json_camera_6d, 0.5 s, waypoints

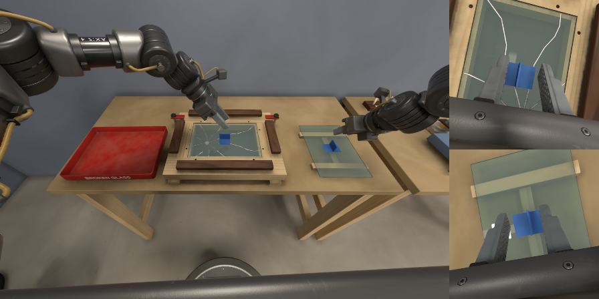R 415 -62 590, 0 10 99, 100 0 0, 36. L 1 -97 578, 58 53 62, -1 77 -64, 36. Base. Head -2 50. Camera 520, 0 -64 -77
{"right": {"position": [0.415, -0.062, 0.590], "rotation": [0.004, -0.995, 0.103, 1.000, 0.004, -0.003], "gripper": 0.036}, "left": {"position": [0.001, -0.097, 0.578], "rotation": [0.817, -0.366, -0.445, -0.008, 0.765, -0.644], "gripper": 0.036}, "base": [0.000, 0.000, 0.000], "head": [-0.043, 0.874]}

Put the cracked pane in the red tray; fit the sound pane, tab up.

{"right": {"position": [0.416, -0.018, 0.644], "rotation": [0.005, -0.995, 0.103, 1.000, 0.004, -0.003], "gripper": 0.036}, "left": {"position": [0.002, -0.053, 0.630], "rotation": [0.817, -0.368, -0.443, -0.005, 0.765, -0.645], "gripper": 0.036}, "base": [0.000, 0.000, 0.000], "head": [-0.042, 0.874]}
